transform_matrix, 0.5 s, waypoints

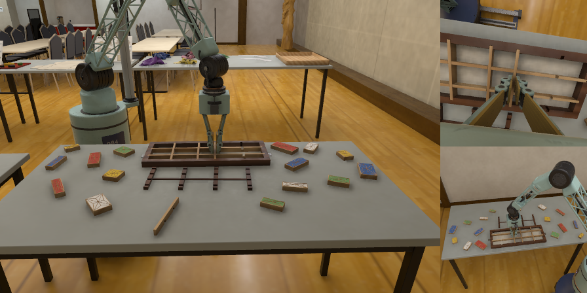R 752 142 35, 0 0 -100, 69 72 0, 7. Base. Camera 1622 -699 585, -65 65 -41, 71 71 0
matrix: -0.721 0.693 0.003 0.752 0.693 0.721 -0.002 0.142 -0.003 0.001 -1.000 0.035; gripper: 0.007
base: 0.000 0.000 0.000

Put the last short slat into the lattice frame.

matrix: -0.720 0.694 0.001 0.752 0.694 0.720 -0.001 0.142 -0.002 0.000 -1.000 0.035; gripper: 0.022
